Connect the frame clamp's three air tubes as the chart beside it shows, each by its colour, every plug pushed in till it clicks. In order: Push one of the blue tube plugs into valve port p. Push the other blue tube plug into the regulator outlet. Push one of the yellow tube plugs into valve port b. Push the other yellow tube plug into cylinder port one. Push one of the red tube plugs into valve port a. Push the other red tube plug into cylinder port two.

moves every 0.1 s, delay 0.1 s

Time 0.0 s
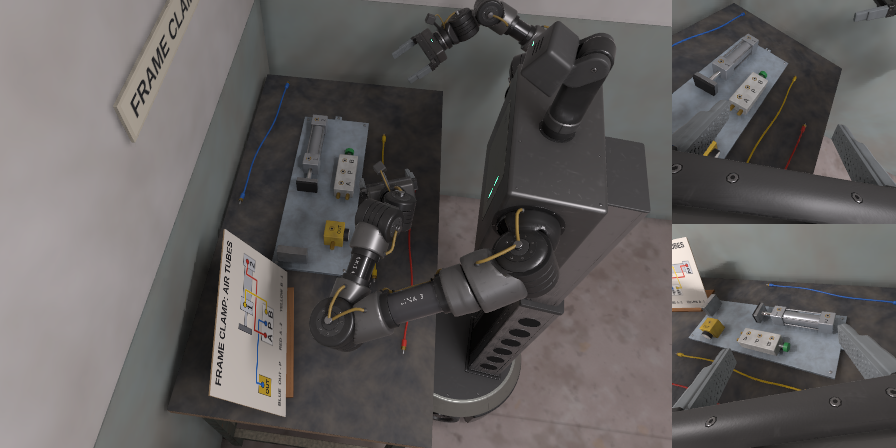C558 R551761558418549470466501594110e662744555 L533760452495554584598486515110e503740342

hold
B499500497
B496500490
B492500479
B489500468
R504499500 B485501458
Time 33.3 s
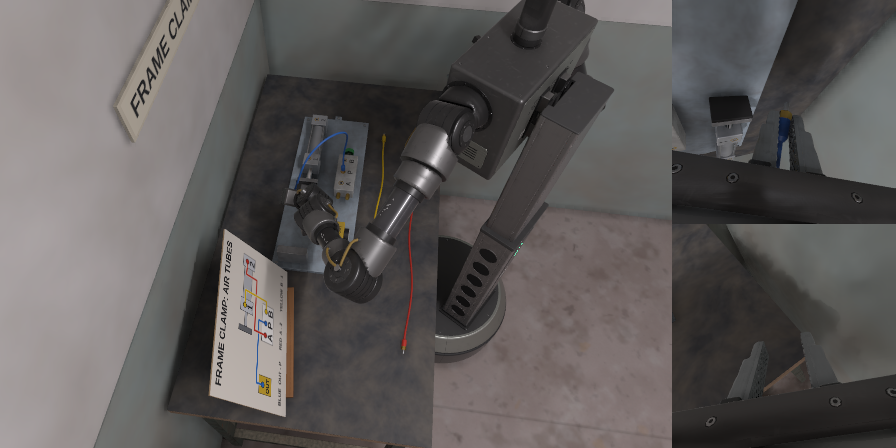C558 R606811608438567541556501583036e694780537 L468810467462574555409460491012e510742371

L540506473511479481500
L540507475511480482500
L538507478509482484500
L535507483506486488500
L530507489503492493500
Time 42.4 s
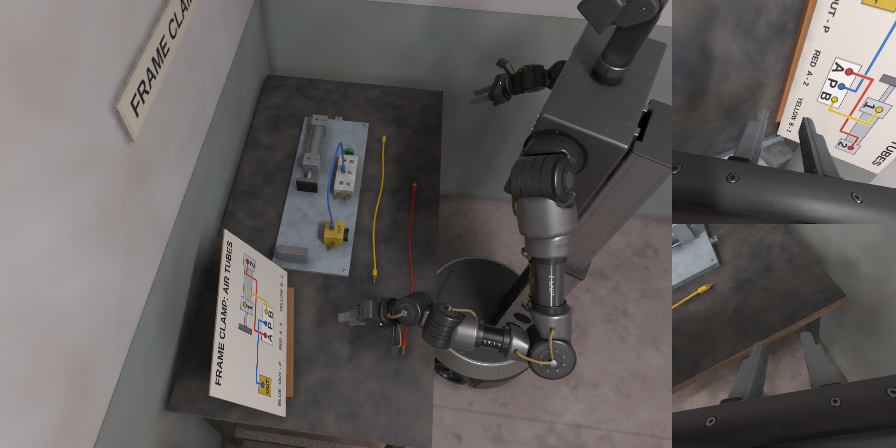C558 R621810577432567530542501591036e722779524 L507811372426566512433426495034e618767339

Re524475536
Re520474537
Re515474538
Re511473539
Re506473540
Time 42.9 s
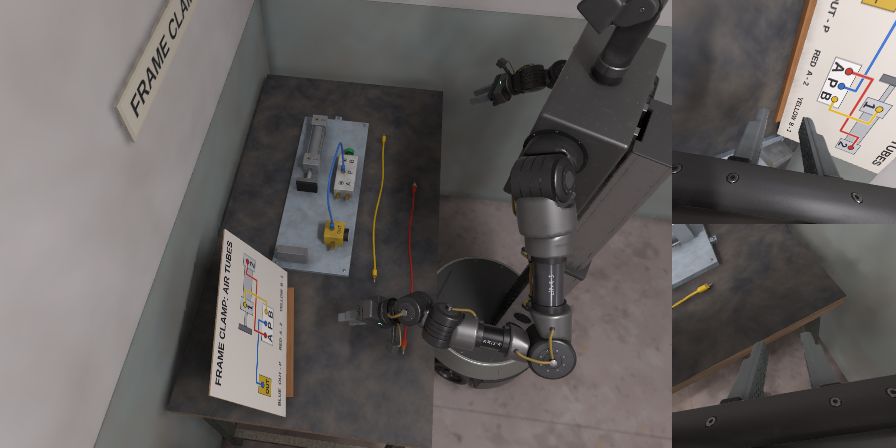C558 R621811577432567530542501591036e733766543 L507811372426566512433426495034e618767338

R500500500e502474539
Re498474539
R495498499501499499500e492483533
R484494496502498498500e483500522
R470490492503499495500e470520512
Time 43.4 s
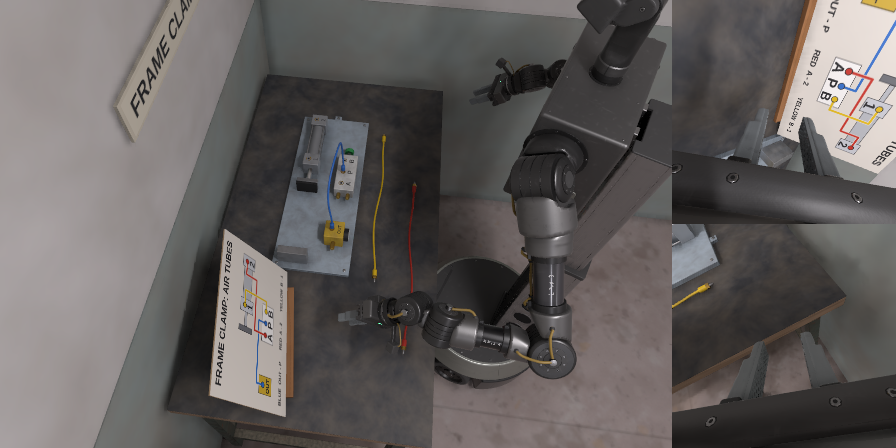C558 R621810577432567530541500591036e733754563 L507811372426566512433426495034e618767339

R457489489504501492500e451538505
R449491487504503490500
R449495487504504490500
R450497487503505491500e424529508
R449500484502507492500
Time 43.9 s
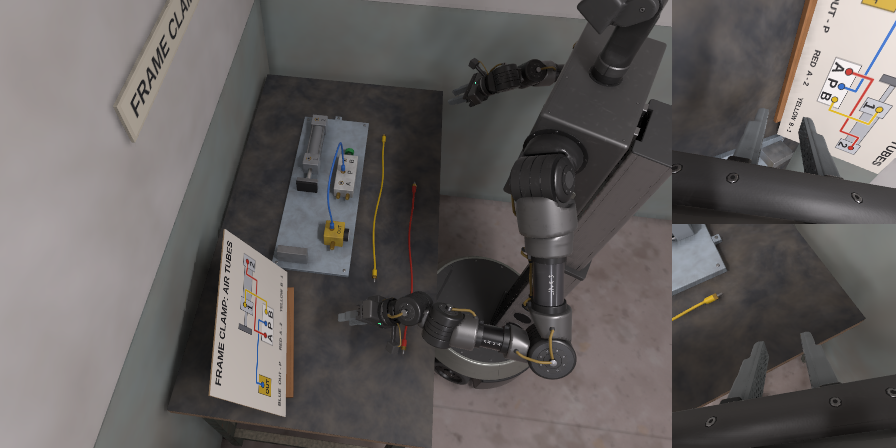C558 R596806571444574537544488589036e698775567 L507811372426566512433426495034e618767339

R448504485501510493500
R446508484500513495500
R446512481499516498500
R448516482499520501500
R451521483498525505500
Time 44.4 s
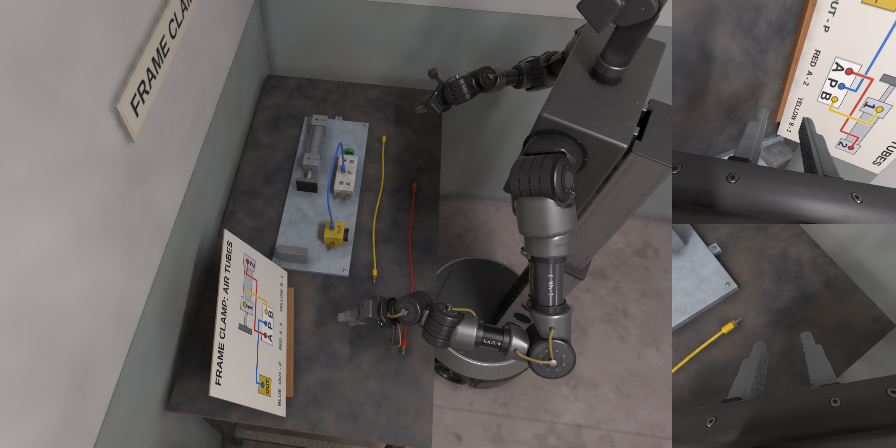C558 R571809564460578548559482579036e663777570 L507811372426566512433426495034e618767339

R456527484499529508500
R462531485500529511500
R471531488500525511500
R480528491500520510500
R490521494500512507500
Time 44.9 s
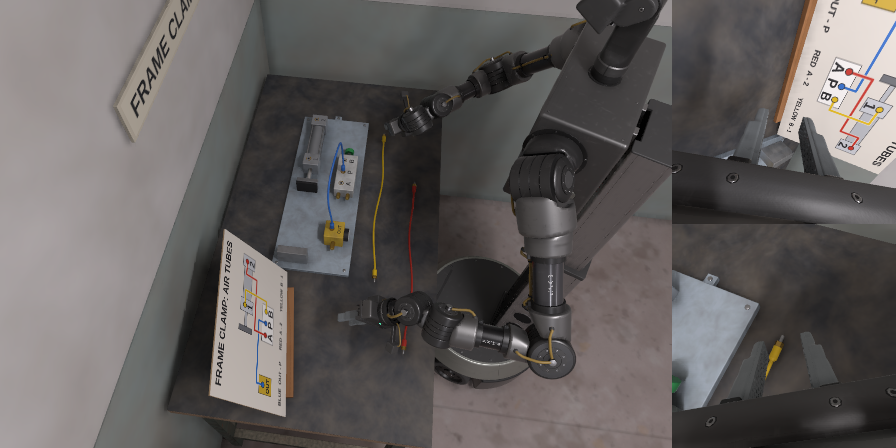C558 R549823556476573564591494541036e628771560 L507811372426566512433426495034e618767339

R497514497500505504500
R500507499500501502500
hold
hold
hold
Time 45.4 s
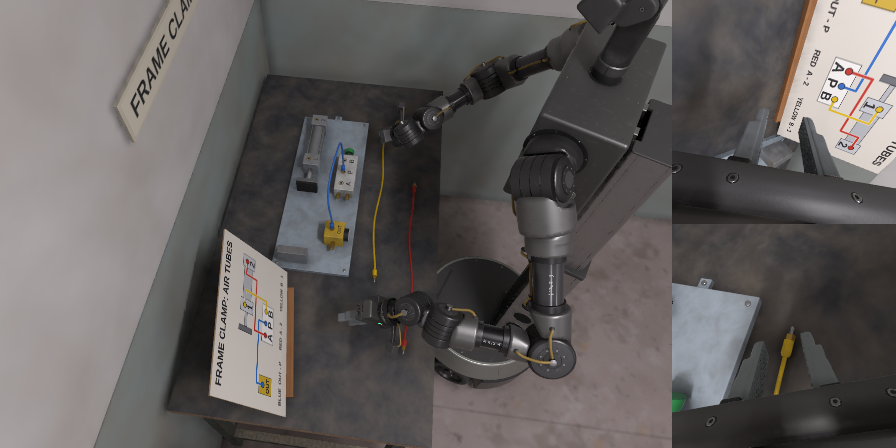C558 R546830554478571567595500531036e623770556 L507811372426566512433426495034e618767339

R500505502
R499510505500500500503
R498516508
R497520509
R498519507
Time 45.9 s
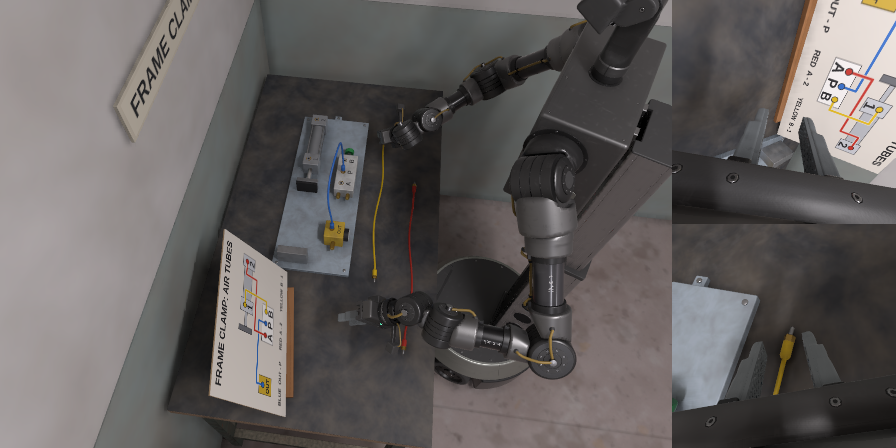C558 R545834556478571567595500531039e622770555 L507811372426566512433426495034e618767338

R499514504
R499509501
R500506500
hold
hold
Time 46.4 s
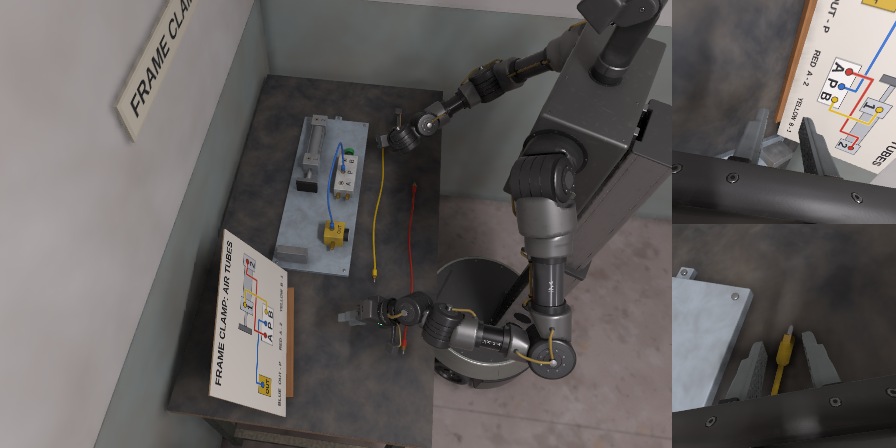C558 R545841558478571567595500531039e621771552 L507811372426566512433426495034e618767338

R500500500500500500461
hold
hold
hold
hold
hold
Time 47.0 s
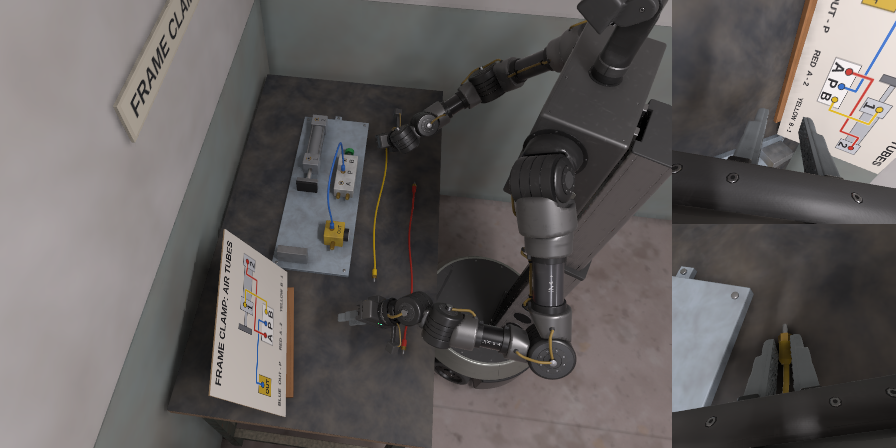C558 R545841558478571567595500531013e621770552 L507811372426566512433426495034e618767338

hold
R501497501
R501492501
R500485500
R499481500
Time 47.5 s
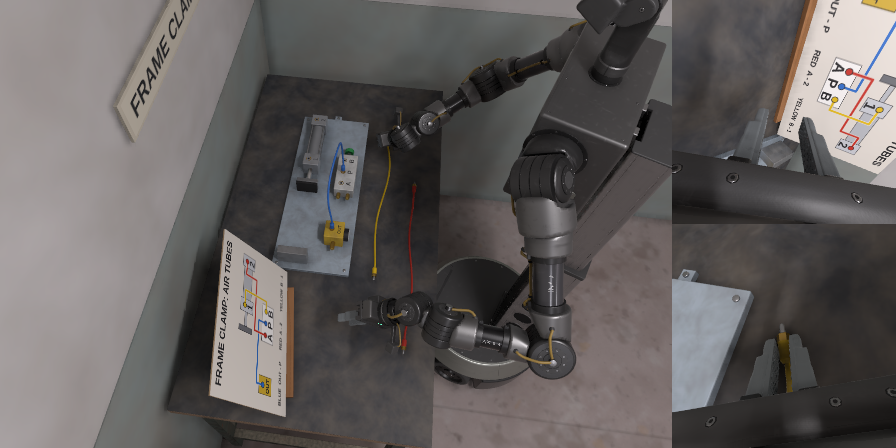C558 R545839558478571567595500531013e621770553 L507811372426566512433426495034e618767338

R500483500
R500488500
R500494500
hold
hold
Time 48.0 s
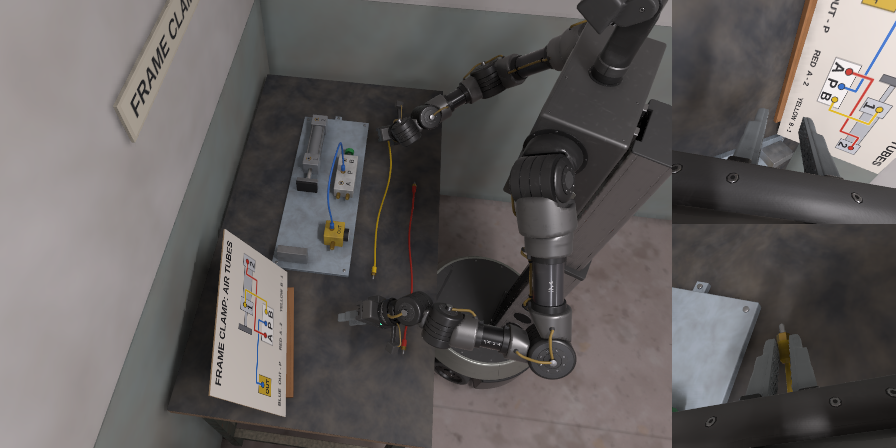C558 R545832558478571567595500531013e622770556 L507811372426566512433426495034e618767338

hold
R493491495497500506500
R486482489494501513500
R483480486490502519500
R482484485486502523500
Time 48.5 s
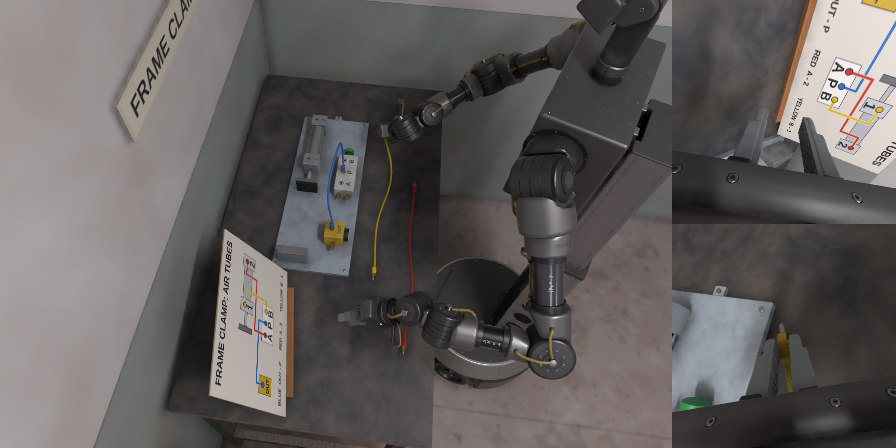C558 R541827555470572563595514529013e623769558 L507811372426566512433426495034e618767338

R481486485482502524500e514503511
R481487485479503523500e518509505
R482488484477503521500e521514497
R482488483476503519500
R482490483474503516500
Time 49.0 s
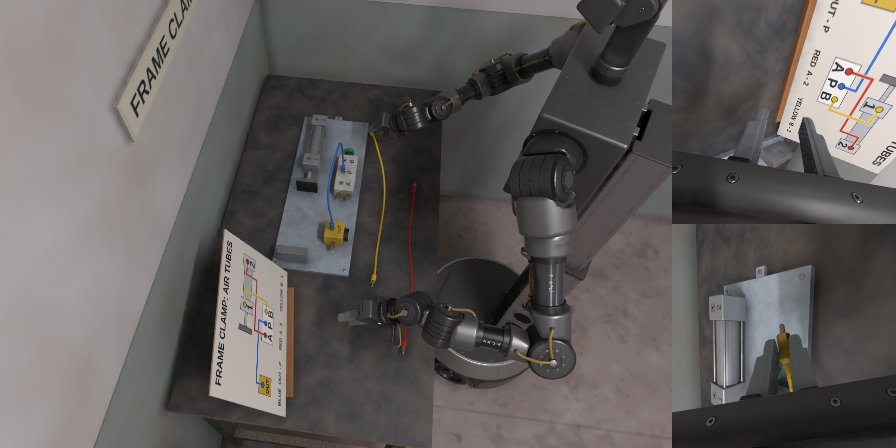C558 R530819546441573536579561507013e632774559 L507811372426566512433426495034e618767339

R483491483472502513500
R484493483471502510500
R485495483471503507500
R485496483470503503500
R485497483469503499500
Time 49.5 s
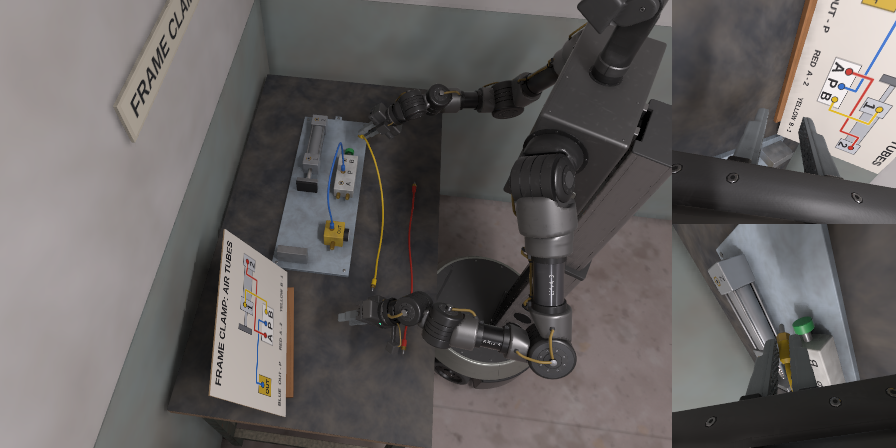C558 R521816537430572501568566468013e636783542 L507811372426566512433426495034e618767339

R486499483469502496500
R487500483470502493500
R487500482471502490500
R487501483472502488500
R488503484475502485500
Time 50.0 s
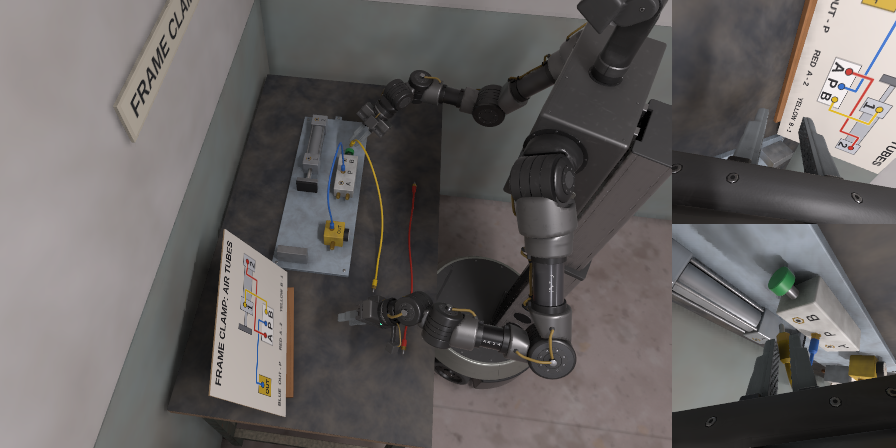C558 R514816528439571464571529436013e617775535 L507811372426566512433426495034e618767339

R490504485478501484500
R491505487485501488500
R493506490492501493500
R497505495
hold
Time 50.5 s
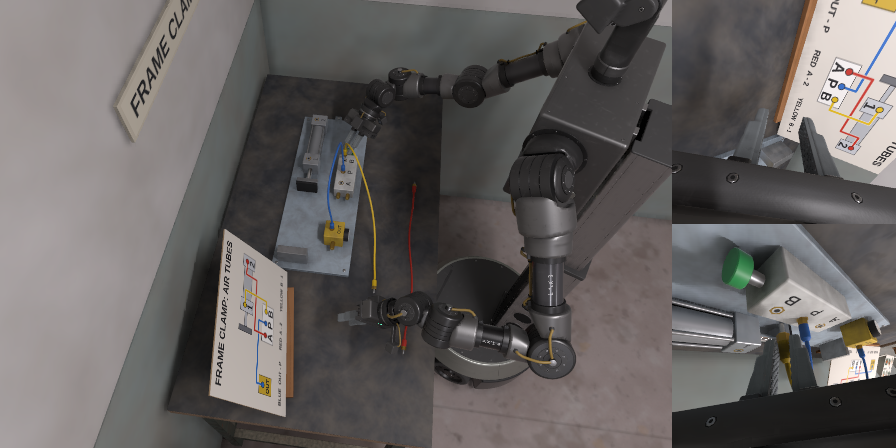C558 R509819522451570448573500432013e604761539 L507811372426566512433426495034e618767339

R501500501500500500500
hold
hold
R500500500
hold
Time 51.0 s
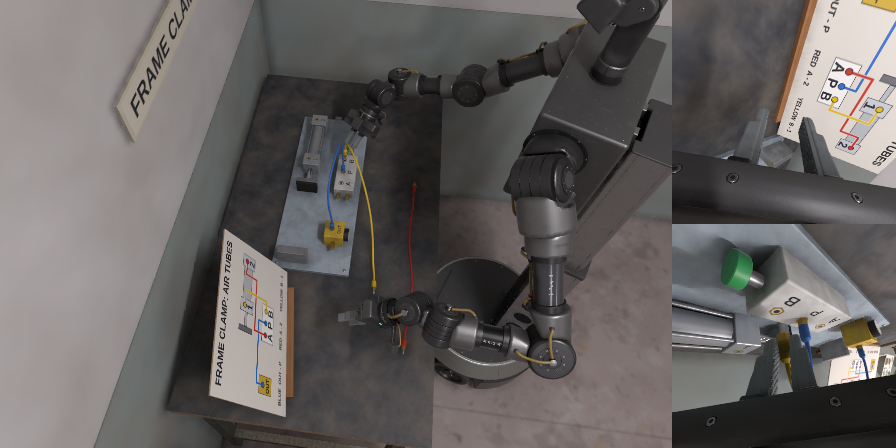C558 R510819522451570448573500432013e604761539 L507811372426566512433426495034e618767339

hold
hold
hold
hold
R500502500
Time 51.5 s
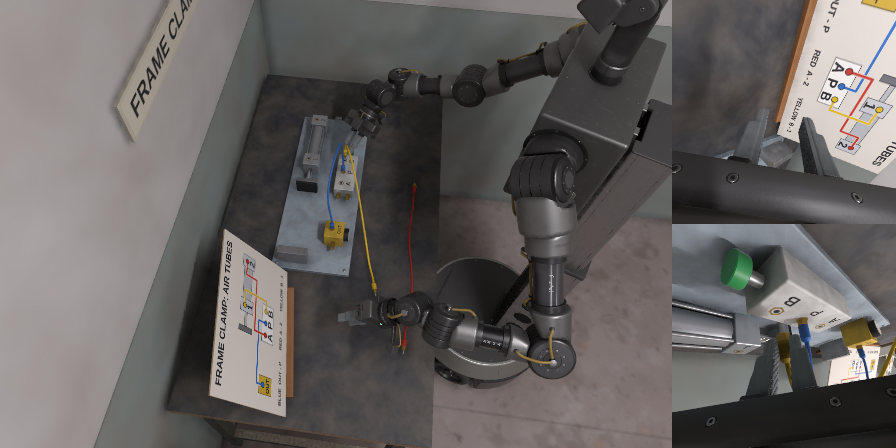C558 R510819522451570448573500432013e604761539 L507811372426566512433426495034e618767339

R500505500
R500508501
R500510501
R500510501
R500509500
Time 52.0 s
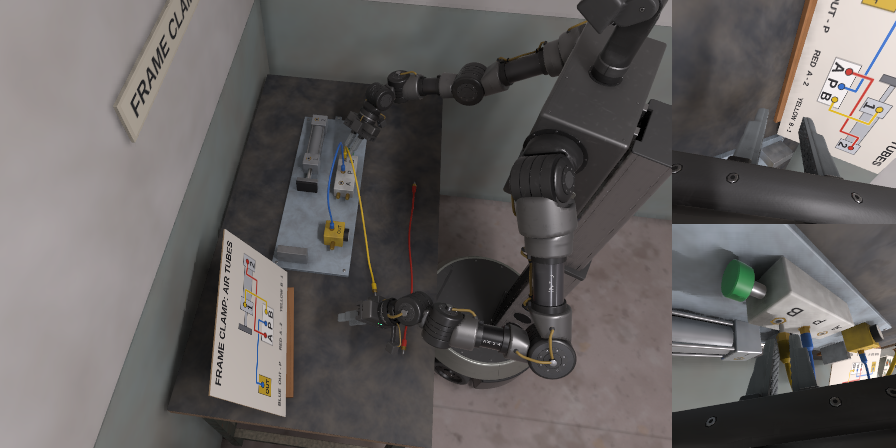C558 R509823522451570448573500432013e603760540 L507811372426566512433426495034e618767339

R500507500
R501507499
hold
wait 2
R501505500
R502507500
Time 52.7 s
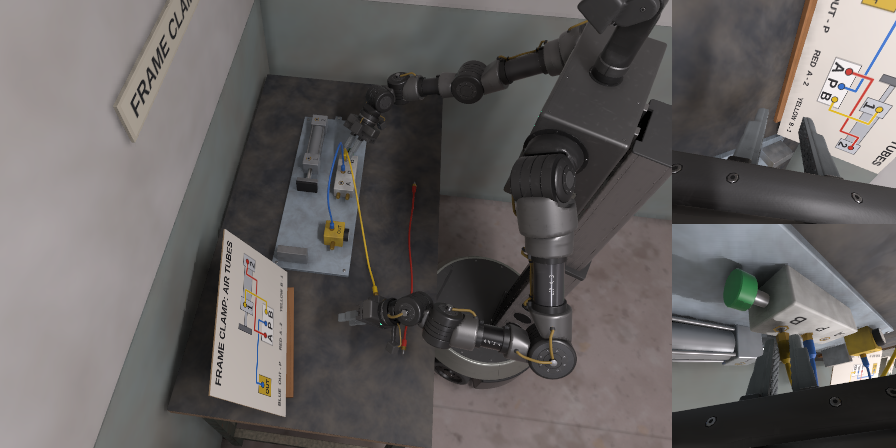C558 R509824522450570448573501432013e602759540 L507811372426566512433426495034e618767339

R502510501
R502512501
R503513501
R503511501
R503511501
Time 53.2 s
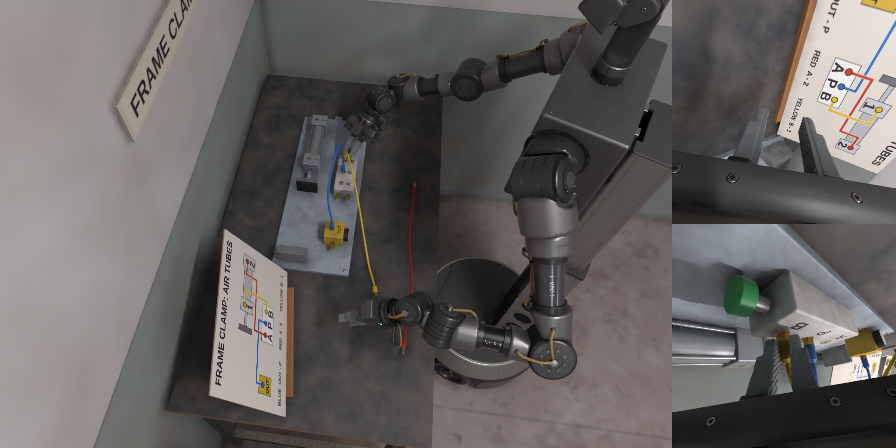C558 R509826522450569447573501432013e601757541 L507811372426566512433426495034e618767339

R502512500
hold
R501511499
R500506499
R500501499
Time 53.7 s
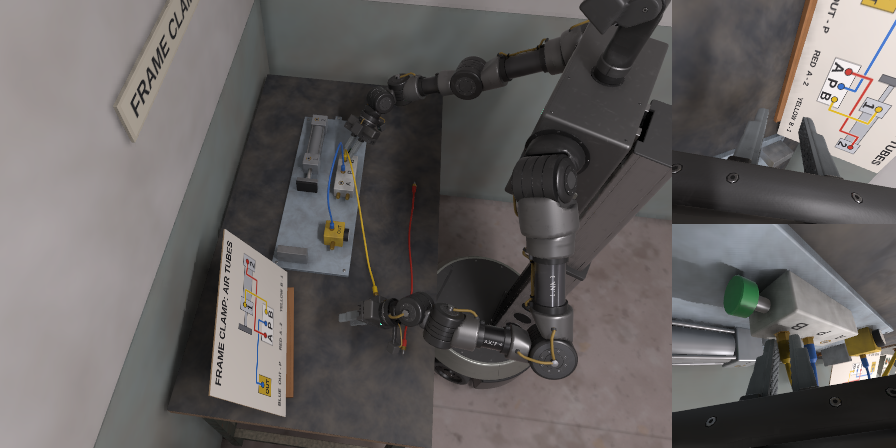C558 R509826522449568447573501432013e601756542 L508810372426566513433426495034e618767339

R500499499
R500498499
hold
hold
R500499499
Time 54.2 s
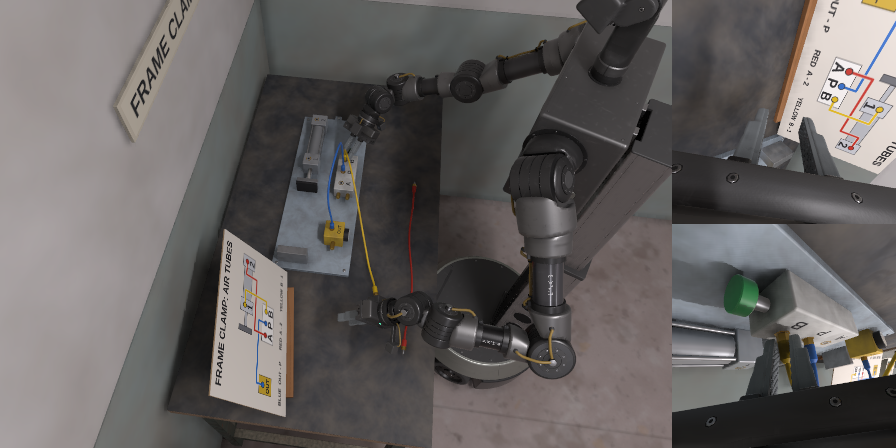C558 R509826522451570448573500431013e602758541 L507811372426566512433426495034e618767338

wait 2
R500499499500500500506
hold
R501499499499500500515
hold
R503499502500500500506
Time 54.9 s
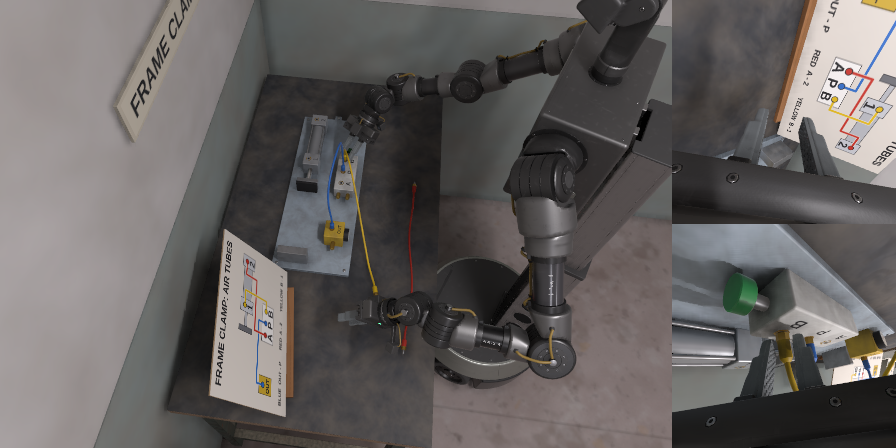C558 R509825522451570448573500432028e602758541 L507811372426566512433426495034e618767339

R509496510
R516492517
R521487522
R522481523
R523474523500499501500
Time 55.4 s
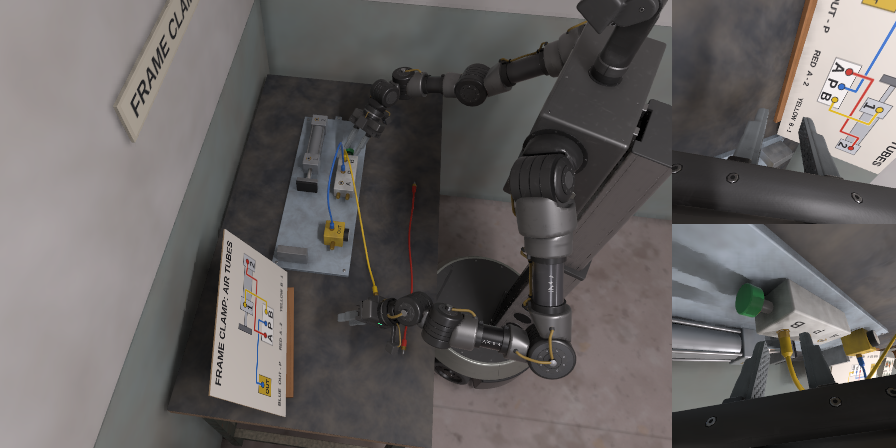C558 R516821529451570449573501431033e610765543 L507811372426566512433426495034e618767339

R524470517501497502503
R524474497507491507500
R522480476513484513500e522520497
R519486463517479517500e528520503
R518490461519476519500e528516509
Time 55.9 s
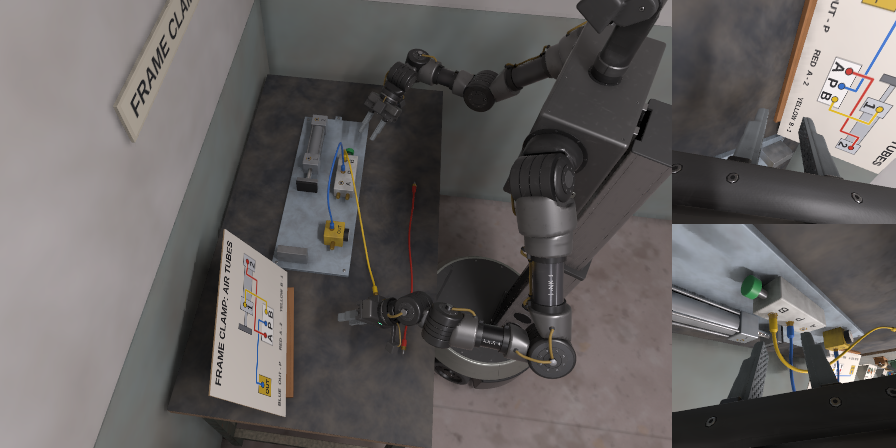C558 R528808529449571451581520445036e620774544 L507811372426566512433426495034e618767338

R517492462520475520500e526511512
R516493463521475520500e523506517
R515493463521475519500e518501520
R516493463521475519500e513500516
R516493464522475519500
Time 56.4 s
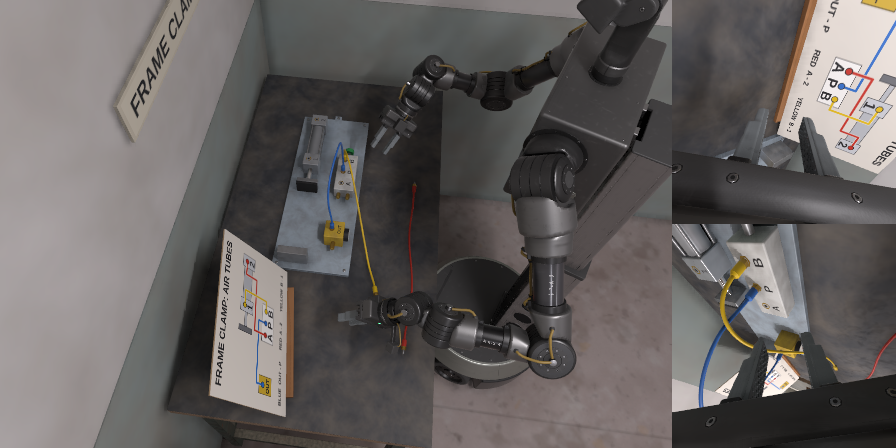C558 R536804511446571455581557492036e630777551 L507811372426566512433426495034e618767339

R516493464522476518500
R516493464522476517500
R515493465522476517500
R515493466523476517500
R515493466523476517500
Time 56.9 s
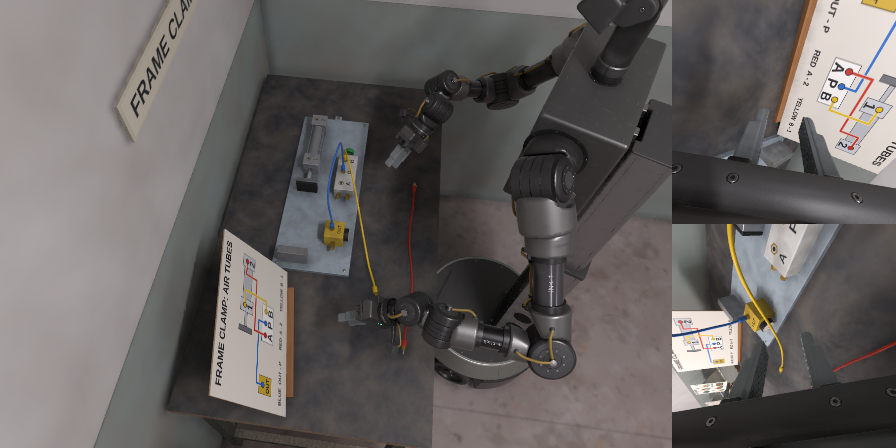C558 R545800490442570459545570556036e633779550 L507811372426566512433426495034e618767338

R516493465524476516500
R516493465524476515500
R515493464525476515500
R515493465525477515500
R515493466524477514500
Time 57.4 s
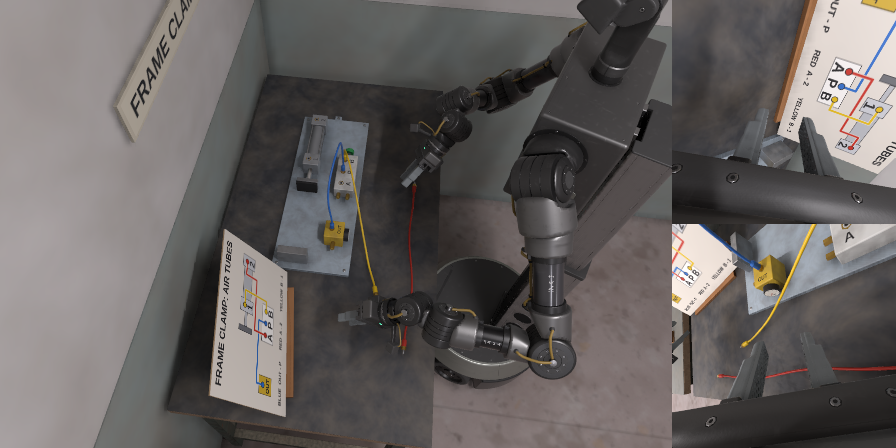C558 R552797473439570464500545589036e629778546 L507811372426566512433426495034e618767338

R515494467523477513500e481494486
R514495469521480511500
R512495473517485509500e487498478
R509496479510491505500e495502480
R507498485504496502500e500504484
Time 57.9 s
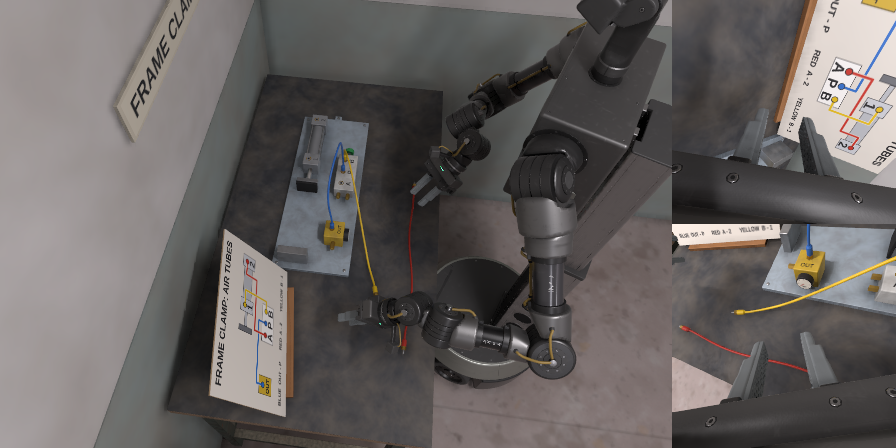C558 R560794457435570469459503591036e619775538 L507811372426566512433426495034e618767338

R504499493
hold
hold
hold
hold
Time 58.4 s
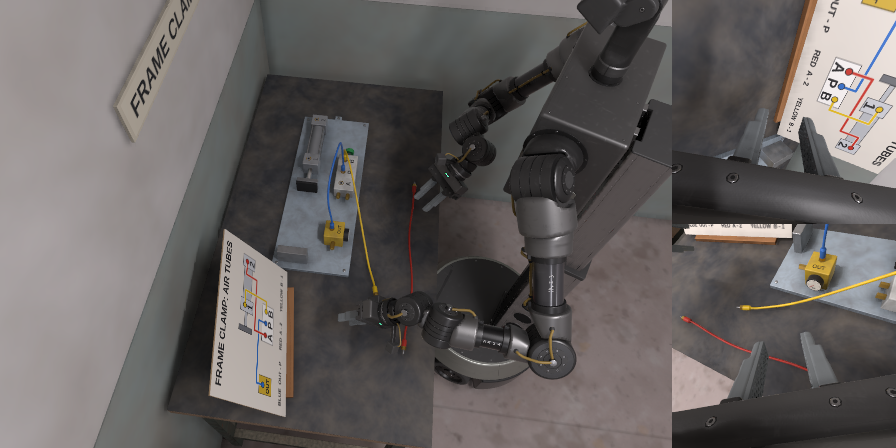C558 R561793453435569469456499590036e619777533 L507811372426566512433426495034e618767338

R500500500 B504500507
B511500521
L499500500 B519501538
R497501500 L498501500 B525501554
B530502567
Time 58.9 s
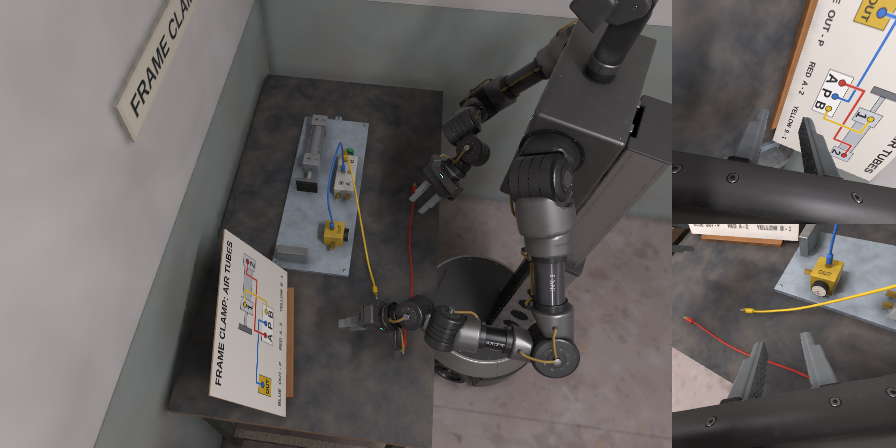C558 R555793449438569464449499586036e606776534 L507810364425566506433426490034e621767340

L500501499 B535503577
B538504581
L501500499 B538504581
B537504578
L500500500 B535504572
